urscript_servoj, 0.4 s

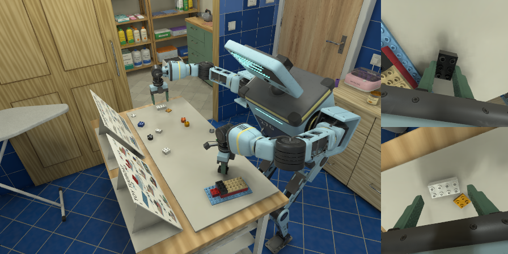R joints 125 87 -91 66 -91 94 -100, 394 -721 909, 0 1 -100, -98 19 0, 82. L joints 135 12 -106 106 -80 74 38, 425 -2 883, 1 0 -100, -80 -61 -1, 30. Torso joints 362. Base. Camera 1001 691 1764, -41 -70 -58, -84 53 -5
servoj([2.1856, 1.5173, -1.5832, 1.1438, -1.5881, 1.6417, -1.7511]) # right
rq_move(64) # right
servoj([2.3627, 0.2156, -1.8552, 1.8523, -1.3885, 1.2853, 0.6548]) # left
rq_move(185) # left
set_torso([0.362])
set_base([0.000, 0.000, 0.0000])

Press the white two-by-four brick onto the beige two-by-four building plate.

servoj([2.1844, 1.5170, -1.5842, 1.1433, -1.5875, 1.6401, -1.7512]) # right
servoj([2.4382, 0.2962, -1.8382, 1.7298, -1.2734, 1.3604, 0.7024]) # left
rq_move(255) # left
set_base([0.000, 0.000, 0.0002])
